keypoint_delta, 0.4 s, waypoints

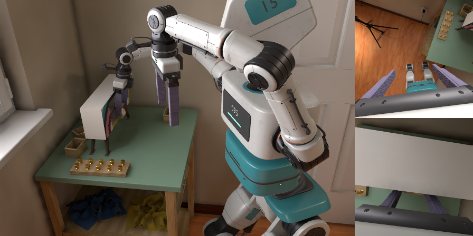R -282 733 1387, -17 99 3, 16 0 99, 70. L -44 467 872, 0 100 0, -27 0 96, 128. Base. Camera 1630, -2 49 87, 100 4 0

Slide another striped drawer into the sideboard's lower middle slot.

R524500496 B500500500
